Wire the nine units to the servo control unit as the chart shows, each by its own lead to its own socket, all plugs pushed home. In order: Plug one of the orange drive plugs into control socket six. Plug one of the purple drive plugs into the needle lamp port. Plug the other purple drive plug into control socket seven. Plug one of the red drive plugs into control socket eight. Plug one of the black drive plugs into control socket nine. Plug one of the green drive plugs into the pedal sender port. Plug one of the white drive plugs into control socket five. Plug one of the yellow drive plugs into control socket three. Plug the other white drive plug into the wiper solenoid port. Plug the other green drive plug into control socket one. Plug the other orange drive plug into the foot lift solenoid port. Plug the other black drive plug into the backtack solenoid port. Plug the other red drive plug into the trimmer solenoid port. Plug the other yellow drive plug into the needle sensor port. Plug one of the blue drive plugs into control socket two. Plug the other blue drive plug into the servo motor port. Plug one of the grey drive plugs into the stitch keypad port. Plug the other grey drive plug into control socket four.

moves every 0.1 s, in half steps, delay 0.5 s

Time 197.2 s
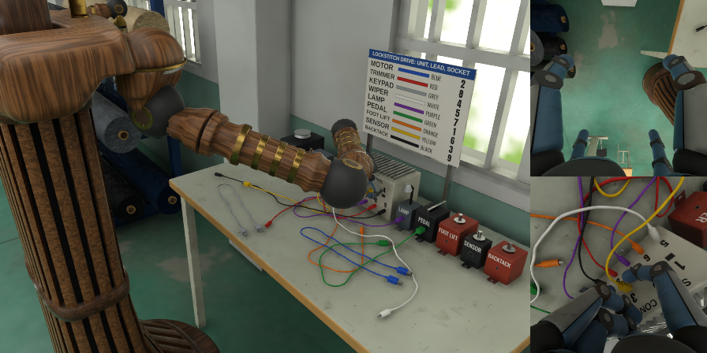C526 R581683592535590525574456552000t500533625i523500671m499471569r477500671e538610471 L353614720500600500599500486195t500610679i610500679m500390679r390500679e270563659

R477454461500490500500
R470444438500478500500i501500501r498500501e489462425
R480460420500464500500i501500501r498500501e479460405
R493484411499454502500i501500501e468466399
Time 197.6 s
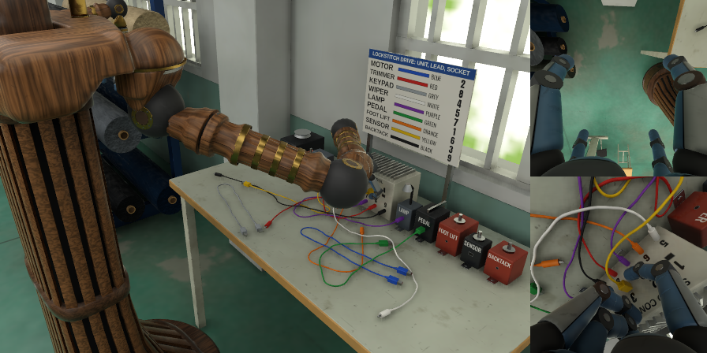C526 R581682591535590525574456552000t500533626i528500673m499471569r473500673e538610471 L353614720500600500599500486195t500610679i610500679m500390679r390500679e270563659

R502496417501450503500i501500501r499500501e464472410
R504498423501448503500i501500501r499500501e466472424
R504500430499448502500i501500501r499500501e470476438
R505500434499448502500i501500501r499500501e474482451
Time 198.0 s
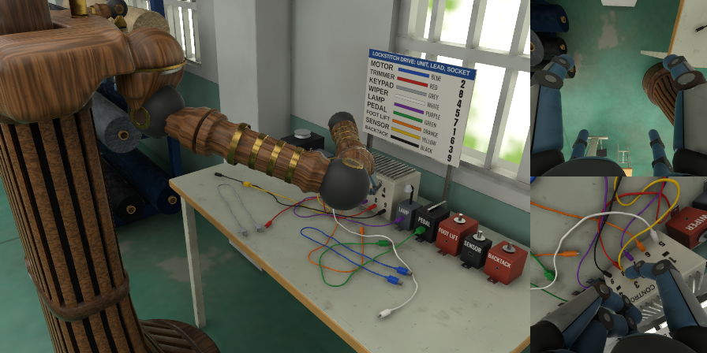C526 R575673578530590532561456566000t500533625i529500674m499471569r470500675e535603456 L353614720501600500599499486195t500610679i610500679m500390679r390500679e270564659

R504500436499448502500i501500501r499500501e477486461
R504498436500448500500i501500501r499500501e481488468
R504498436500448500500i501500501r499500501
R503500438499448502500i502500501r499500501
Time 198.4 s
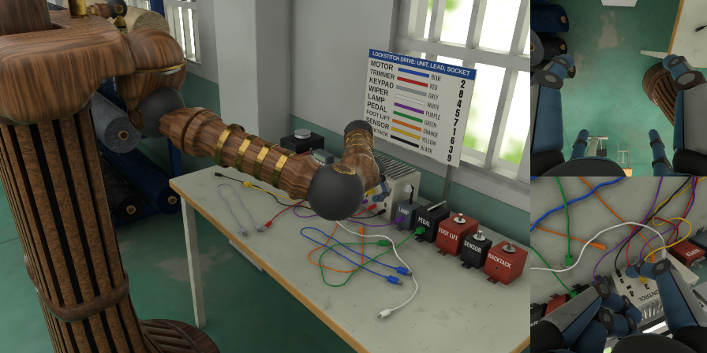C526 R575672562516590541532456584000t500533625i531500675m499471569r469500676e527597438 L353614720500600500599500486195t500610679i610500679m500390679r390500679e270564660

R503500440499450502500r499500501
R503500440499450502500i502500501r499500501
R503500438500448500500i501500501r499500501e503498503
R503500438498448499500r499500501
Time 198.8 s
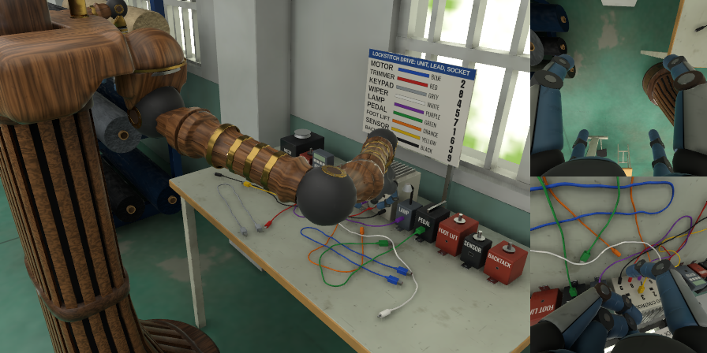C526 R575672549499590543497457590000t500533625i532500677m499471569r467500677e522595430 L353614720500600500599500486195t500610679i610500679m500390679r390500679e270564660

R501500439498448499500i501500501
R500498441498448499500
R503500440497450501500e514488515
R503500440497450501500e514486515
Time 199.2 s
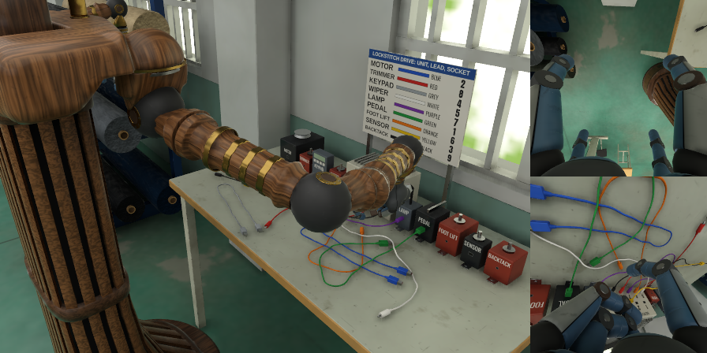C526 R575672537484590541467456584000t500533625i534500678m499471569r466500678e521596428 L353614720500600500599500486195t500610679i610500679m500390679r390500679e270564660

R502500442498448499500e514486515
R502498444498448499500e514484515
R500498441498448499500e514486515
R500500441498448499500e511486512
